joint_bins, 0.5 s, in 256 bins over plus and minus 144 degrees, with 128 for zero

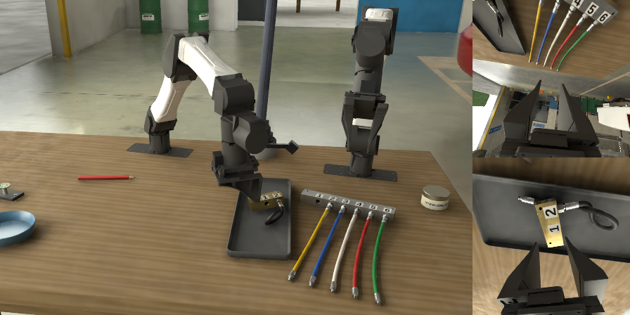R joints 46 41 68 73 87 108, 340 61 895, -5 3 -100, 89 46 -3, 50. L joints 3 -23 114 49 91 4, 344 286 1035, 63 -1 -77, -2 100 -3, 36. Camera 1331 275 1420, -89 -23 -40, -26 97 1

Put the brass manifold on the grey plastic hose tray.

128 117 130 134 128 127 169 128 128 128 128 128 128 122
